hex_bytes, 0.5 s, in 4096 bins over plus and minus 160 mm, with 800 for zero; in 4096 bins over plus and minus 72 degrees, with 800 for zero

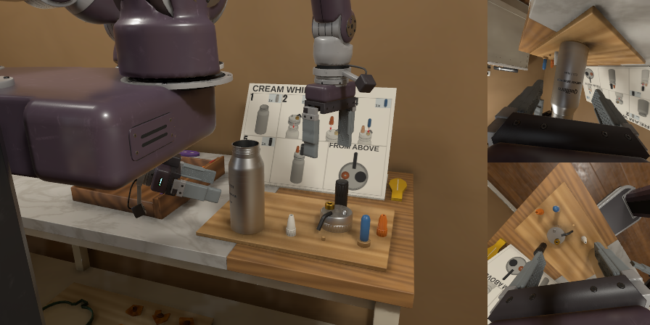R 162 239 770, 0 100 -1, -76 0 -64, 94. L -76 328 793, 93 34 16, -17 0 99, 94. Base. Camera 447, -1 33 94, 100 2 0

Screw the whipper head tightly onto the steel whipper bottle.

7EC6DFC058047FF2E100080B7FF8038017F67FC000800800800
